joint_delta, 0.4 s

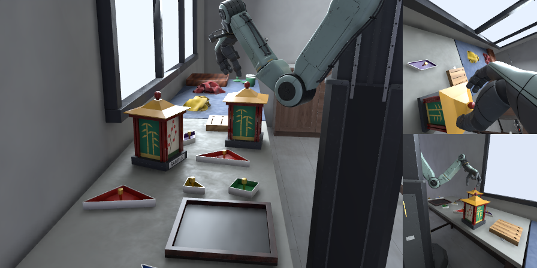R joints 106 25 114 -33 -106 -3, -178 -491 322, -30 25 -92, -64 -77 0, 68, tips 19 12 149, 31 99 150, 9 99 150, -13 48 79. Torso joints 748. Base. Camera 1120 58 515, -84 -44 -30, -47 88 0

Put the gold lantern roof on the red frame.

R432509509458457528502t501500500i500502500m500502500r500500500 B500500500
